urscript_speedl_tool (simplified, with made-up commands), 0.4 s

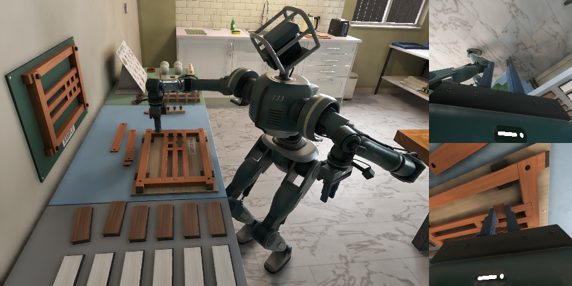R -238 626 1185, 4 100 -6, -2 6 100, 21. L 389 581 690, 0 100 0, -81 0 -58, 28. Base. Camera 712, 2 50 86, 100 -5 0

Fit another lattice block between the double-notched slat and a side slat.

right: speedl(in_tool([-0.198, -0.063, 0.029, 0.24, -0.20, -0.16]), a=5)
right: rq_move(227)
left: speedl(in_tool([0.000, 0.000, 0.000, 0.00, 0.00, 0.00]), a=5)
left: rq_move(191)
set_base([0.000, 0.000, 0.000])
